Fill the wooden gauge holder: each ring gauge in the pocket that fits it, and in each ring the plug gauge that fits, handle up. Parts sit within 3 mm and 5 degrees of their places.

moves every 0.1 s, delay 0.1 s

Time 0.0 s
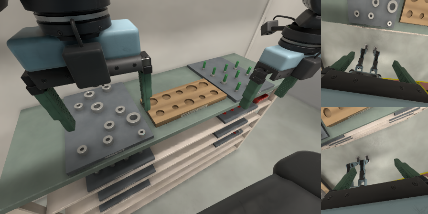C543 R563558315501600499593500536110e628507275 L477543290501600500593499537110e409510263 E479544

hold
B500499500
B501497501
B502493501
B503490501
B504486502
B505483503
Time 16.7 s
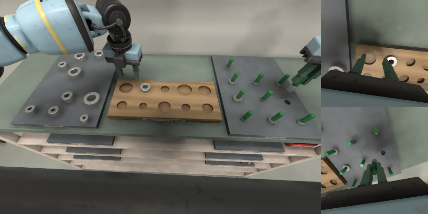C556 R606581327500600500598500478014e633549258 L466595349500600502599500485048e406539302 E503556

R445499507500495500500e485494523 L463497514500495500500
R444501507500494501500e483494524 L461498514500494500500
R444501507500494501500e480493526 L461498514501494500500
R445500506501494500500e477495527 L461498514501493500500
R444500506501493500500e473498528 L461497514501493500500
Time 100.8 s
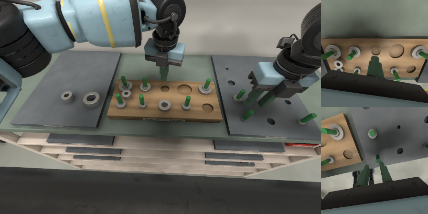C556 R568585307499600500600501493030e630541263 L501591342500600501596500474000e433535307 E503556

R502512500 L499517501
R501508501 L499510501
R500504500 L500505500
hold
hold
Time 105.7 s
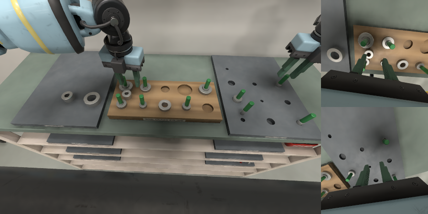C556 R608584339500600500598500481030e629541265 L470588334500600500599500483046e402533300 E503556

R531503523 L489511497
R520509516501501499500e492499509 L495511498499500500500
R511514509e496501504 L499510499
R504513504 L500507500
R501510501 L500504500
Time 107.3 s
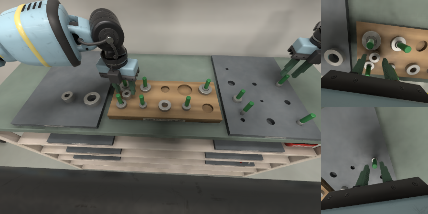C556 R620595348500600500598500478030e624543271 L466597333500600500599500484046e398537298 E503556

R500515500 L500509500
R500512500 L500507500
R500508500 L500505500
R500504500
hold
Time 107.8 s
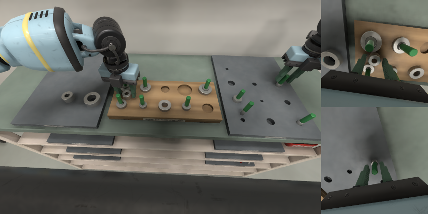C556 R620601348500600500598500478030e624546271 L466601333500600500599500484046e398540299 E503556

hold
hold
R500500500500500500470 L500500500500500500460
L500500500500500500460
L500500500500500500460
L500500500500500500467
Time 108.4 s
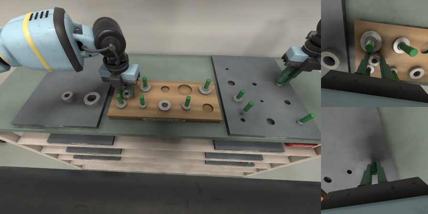C556 R620601348500600500598500478015e624547271 L466601333500600500599500484032e398540299 E503556

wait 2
R500495500 L499496500
R500488500 L498489501
R496479499 L491480504500499500500
R489471498 L479475507500497500500
R485472496500499500500 L474477509500497500500
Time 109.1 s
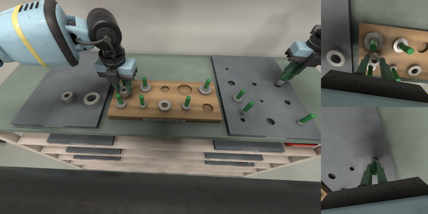C556 R619595348500600500598500478014e624545271 L463596334500600500599500486032e397538298 E503556

R483482496e501490500 L478485508500498500500
R488493497 L486493505500499500500
R494498499
R499499500
L500500500
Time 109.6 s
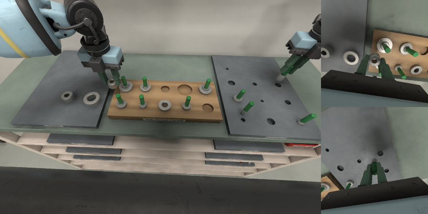C556 R613588346500600500598500479014e625541270 L455590336500600500599500488032e391535294 E503556

Le499496499
R500500500500499500500
hold
hold
R493499498 L497498501
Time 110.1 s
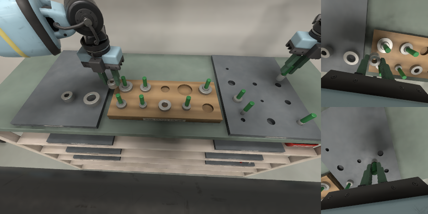C556 R613588346500600500598500480014e625541270 L455590336500600500599500488032e391534294 E503556

R484497496500499500500 L492496503500499500500
R470496492500498500500 L485493505501498500500
R458495490500497500500 L479491507501498500500
R450494488500496500500 L472489510500497500500
R447493487500495501500e494497507 L469488511500495500500
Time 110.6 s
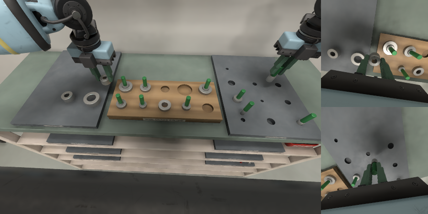C556 R599586343501600501599499483014e625541270 L448587339500600501600500491032e388533292 E503556

R446494487500494501500e492496509 L470489510500495500500
R447494487500493501500e489497512 L475490508500497501500
R447494487500493500500e486498514 L480492507500498501500
R447493487500493500500e483497516 L483492507501498500500
R446494487500493500500e480497518 L486495505501498500500
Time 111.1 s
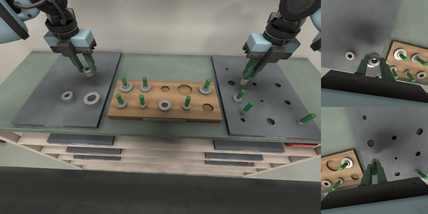C556 R570583336500600501600500495014e620540276 L434582344500600501600500497032e382532288 E503556

R447494487500493501500e478497519 L489496504
R447493487500493501500e475496520 L492497503
R447494487500493500500e471496521 L496498501
R446493487500493500500e469495520 L498498500
R447493487500493500500e467496519
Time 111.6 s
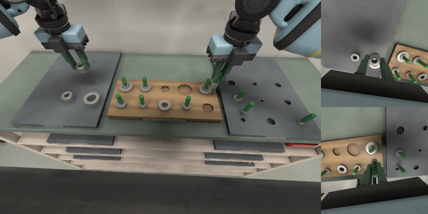C556 R541580329500600501600500508014e607538286 L430580345500600501600500499032e381531286 E503556

R447494487500494501500e465495518
R447495487500494501500
R447497487500495500500
R449502488501495500500
R460513491
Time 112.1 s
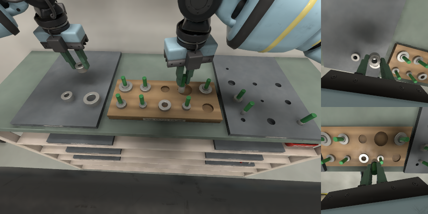C556 R512577322500600501598500519014e587535296 L430579345500600501600500499032e380531286 E503556

R474522493500498501500
R487524497 L501500500
R495522499
R499515500
R501509500e500501500
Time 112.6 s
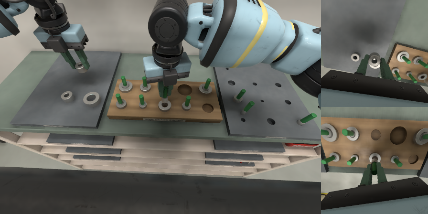C556 R502588320499600502598500522014e577541299 L430579345500600501600500499032e380531286 E503556

R501504500
hold
hold
R500499500
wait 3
R500500501499500499500
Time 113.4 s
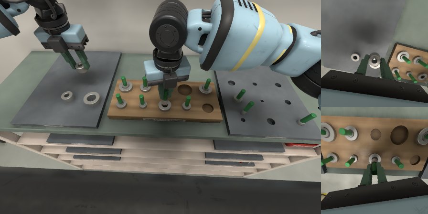C556 R502590320499600502598500522014e577541299 L430580345500600501600500499032e381531286 E503556

hold
R500501500499500499500
R500503500
R500505500
R500507500
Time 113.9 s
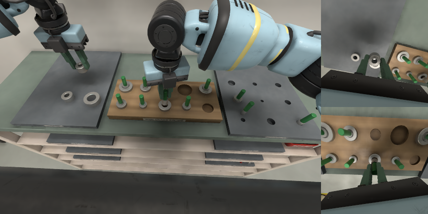C556 R502591320501600500598499522014e576542299 L430580345500600501600500499032e381531286 E503556

R500510500
R501513500
R501513500
R500511500
R500506500
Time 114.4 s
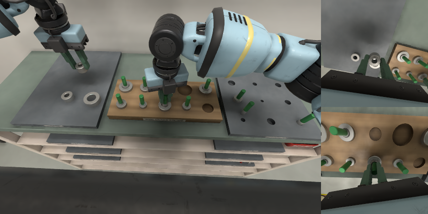C556 R503596320500600500598500522014e576545299 L430580345500600501600500499032e381531286 E503556

hold
hold
R500500500500500500516
hold
hold
hold
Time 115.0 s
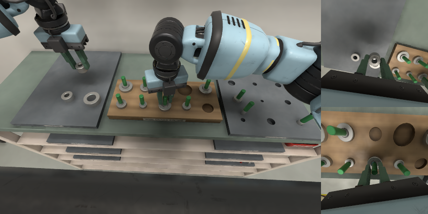C556 R503598320500600500598500522030e576546299 L430580345500600501600500499032e381531286 E503556

R500499499 L501500500
R500493499 L507500500
R501483500 L515500499
R504468500 L528501499500502500500
R510457499500501500500 L540503498500504500500
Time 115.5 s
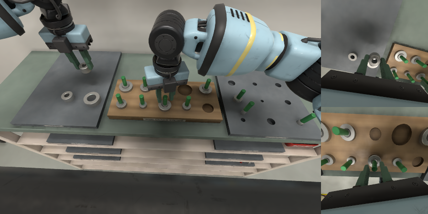C556 R503593320500600500598499522030e577544299 L434580345500600501600500499032e382531287 E503556

R523456498500502500500e520475495 L549503498500505500500e528498518
R536462496500503500500e532479491 L552503498500505500500e533496519
R547475495500505500500e541488486 L553503498500506499500e533498519
R553487495499507500500e546496482 L553504497500506499500e535499518
R556497495499508500500 L552503498500506500500
